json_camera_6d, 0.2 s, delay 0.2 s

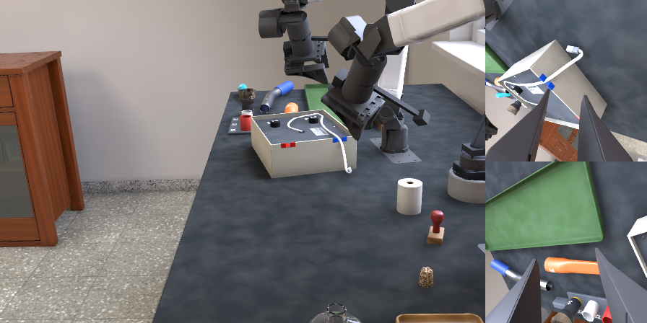R 223 -238 1518, 27 61 75, -12 79 -60, 60. L 246 -63 1167, -10 50 86, -64 63 -44, 34. Camera 478, -5 -94 -34
{"right": {"position": [0.223, -0.238, 1.518], "rotation": [0.956, -0.072, -0.283, -0.118, 0.790, -0.602], "gripper": 0.060}, "left": {"position": [0.246, -0.063, 1.167], "rotation": [0.764, 0.590, -0.260, -0.638, 0.632, -0.440], "gripper": 0.034}}

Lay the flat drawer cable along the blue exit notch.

{"right": {"position": [0.223, -0.238, 1.518], "rotation": [0.956, -0.071, -0.284, -0.119, 0.790, -0.601], "gripper": 0.060}, "left": {"position": [0.244, -0.081, 1.211], "rotation": [0.379, 0.816, -0.436, -0.923, 0.302, -0.238], "gripper": 0.028}}
